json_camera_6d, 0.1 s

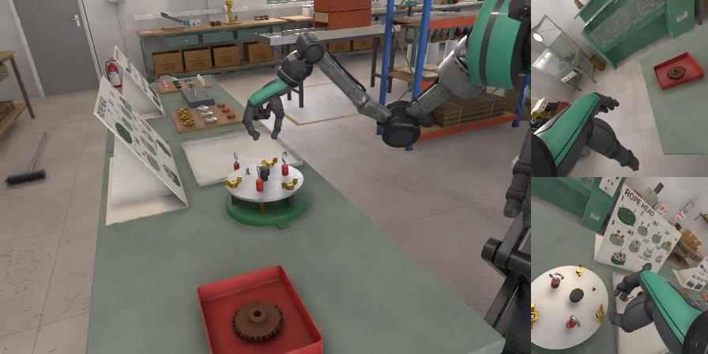R -1 -105 898, 4 89 45, -99 -3 14, 28, tips 15 25 125, 24 68 125, 6 68 125, -10 40 66, -22 40 60. L 291 11 388, 6 89 46, 77 -33 54, 96, tips 15 12 123, 21 -106 124, 4 -106 125, -13 -107 122, -28 -104 102. Camera 468, -6 -89 -46
{"right": {"position": [-0.001, -0.105, 0.898], "rotation": [-0.138, 0.447, -0.884, -0.990, -0.028, 0.140], "gripper": 0.028, "thumb": [0.015, 0.025, 0.125], "index": [0.024, 0.068, 0.125], "middle": [0.006, 0.068, 0.125], "ring": [-0.010, 0.040, 0.066], "little": [-0.022, 0.040, 0.060]}, "left": {"position": [0.291, 0.011, 0.388], "rotation": [-0.632, -0.320, 0.706, 0.773, -0.331, 0.542], "gripper": 0.096, "thumb": [0.015, 0.012, 0.123], "index": [0.021, -0.106, 0.124], "middle": [0.004, -0.106, 0.125], "ring": [-0.013, -0.107, 0.122], "little": [-0.028, -0.104, 0.102]}}

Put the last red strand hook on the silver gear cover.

{"right": {"position": [-0.032, -0.108, 0.944], "rotation": [-0.057, 0.446, -0.893, -0.998, 0.009, 0.068], "gripper": 0.028, "thumb": [0.015, 0.025, 0.124], "index": [0.024, 0.068, 0.125], "middle": [0.006, 0.068, 0.125], "ring": [-0.010, 0.040, 0.066], "little": [-0.022, 0.040, 0.060]}, "left": {"position": [0.291, 0.012, 0.388], "rotation": [-0.632, -0.320, 0.706, 0.773, -0.331, 0.542], "gripper": 0.096, "thumb": [0.015, 0.012, 0.123], "index": [0.021, -0.106, 0.124], "middle": [0.004, -0.106, 0.125], "ring": [-0.013, -0.107, 0.122], "little": [-0.028, -0.104, 0.102]}}
